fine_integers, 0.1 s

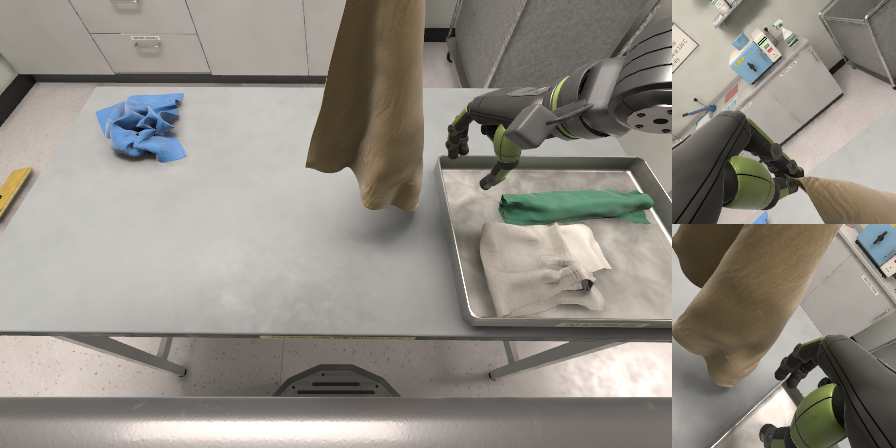R 396 -190 991, 2 0 -100, 91 41 2, 46, tips 15 16 125, 24 77 125, 6 77 125, -10 40 66, -22 39 59. L 451 -33 1302, 21 0 -98, -97 10 -21, 0, tips 14 -41 125, 25 -46 124, 8 -50 125, -10 -43 56, -22 -41 51. Base. Head 0 58. Camera 90 -2 1327, 53 0 -85, 0 -100 0
39575,-18955,99133,17032,26271,186,4621,1469,1615,12461,2397,7726,12519,603,7746,12544,-992,4026,6617,-2178,3944,5911,45139,-3303,130216,-19990,22080,-2089,0,1365,-4088,12497,2540,-4559,12406,767,-5018,12539,-1002,-4308,5585,-2171,-4145,5099,0,0,0,3,10125

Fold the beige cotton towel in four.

39618,-18936,99155,17031,26267,191,4662,1455,1626,12461,2355,7743,12523,572,7811,12525,-992,4023,6586,-2136,3959,5859,45158,-3363,128107,-20033,22144,-1991,0,1857,-7211,11068,1849,-3381,11861,445,-3654,11767,-994,-4269,5576,-2129,-4124,5130,-1,-3,1,-3,10124
